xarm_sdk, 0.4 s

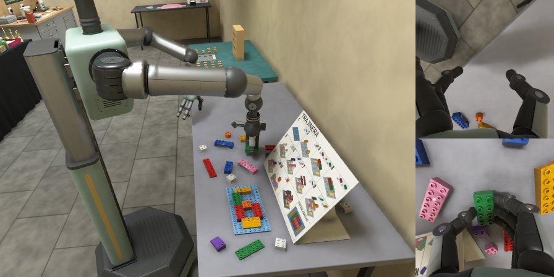R 600 -163 796, 0 0 -100, 56 83 0, 26, tips 0 -22 144, 23 21 146, 0 22 146, -23 22 147. L 476 261 819, 0 1 -100, 92 39 0, 76, tips 0 48 145, 23 -102 129, 0 -46 146, -23 -101 131. Base. Camera 38 -1030 1558, 30 77 -57, 91 -40 -6
right.set_servo_cartesian([600.3, -163.0, 795.5, 179.8, 0.0, 145.7])
right.set_gripper_position(172)
right.move_thumb(0.0, -21.8, 144.2)
right.move_index(23.0, 21.2, 146.5)
right.move_middle(0.0, 21.5, 146.5)
right.move_ring(-23.0, 21.8, 146.5)
left.set_servo_cartesian([475.7, 260.5, 819.2, 179.8, -0.3, 113.3])
left.set_gripper_position(514)
left.move_thumb(0.0, 47.6, 144.5)
left.move_index(23.0, -102.3, 129.2)
left.move_middle(0.0, -46.3, 146.2)
left.move_ring(-23.0, -100.5, 131.1)
base.move(0.0, 0.0, 0.0)

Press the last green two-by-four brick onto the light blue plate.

right.set_servo_cartesian([536.2, -224.7, 819.4, 179.9, -0.3, 122.8])
right.set_gripper_position(74)
right.move_thumb(0.0, 2.1, 133.8)
right.move_index(23.0, 6.3, 141.6)
right.move_middle(0.0, 6.9, 142.2)
right.move_ring(-23.0, 7.0, 141.3)
left.set_servo_cartesian([475.3, 259.7, 819.8, 179.8, -0.5, 113.3])
left.move_thumb(0.0, 47.8, 144.5)
left.move_index(23.0, -101.8, 129.8)
left.move_middle(0.0, -46.7, 146.2)
left.move_ring(-23.0, -103.6, 128.0)
base.move(0.1, -0.2, 0.0)
